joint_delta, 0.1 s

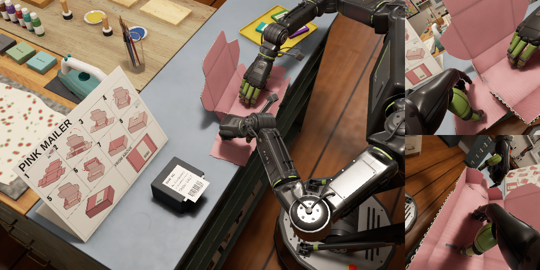R joints 69 44 -80 108 78 -57 -15, 444 -85 880, 5 -8 -100, 27 96 -6, 80, tips 15 -1 125, 21 94 125, 4 94 125, -12 95 122, -28 96 107. L joints 63 53 -74 115 55 -56 53, 473 125 898, -7 -24 -97, -96 29 0, 49, tips 15 -3 124, 15 -90 124, 6 -44 74, -10 -40 66, -21 -39 60. Torso joints 409. Base. Camera 341 941 1955, 18 -59 -79, -96 -28 -1

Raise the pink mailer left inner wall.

R500487483490486481506498t500500500i502496501m500500500r500500500l500500500 L506524493478568556363484t501487483i501512483m500500500r500500500l500500500 B500500500
